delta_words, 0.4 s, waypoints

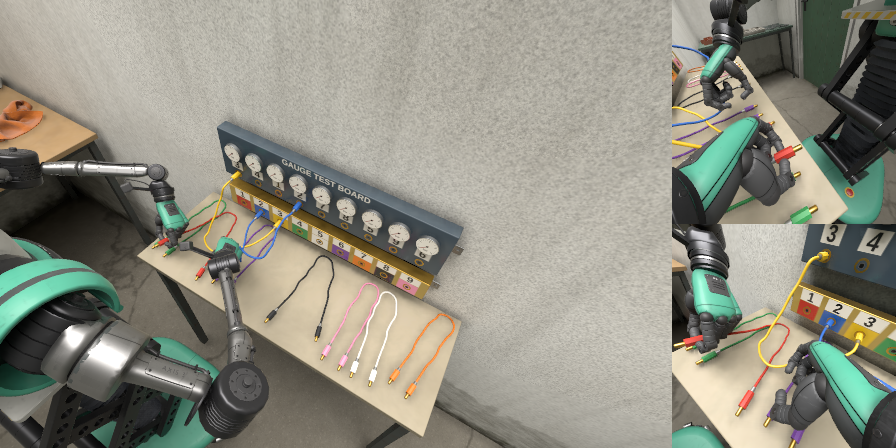R -290 890 567, -44 89 11, 20 -2 98, 15, tips 17 26 107, 17 68 108, 6 44 74, -10 40 67, -21 39 60. L -461 901 618, -30 89 -36, -77 0 63, 3, tips 18 -35 105, 18 -60 106, 6 -46 62, -11 -43 55, -22 -42 50. Base. Camera 967, 7 77 63, 100 -8 0

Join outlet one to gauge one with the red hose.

R down 6 near 5 ccw 1 open 1t500500500i500500500m500500500r499500500l500499500 L right 1 tipaway 0 close 3t502488495i502511494m500500500r500500500l500500500
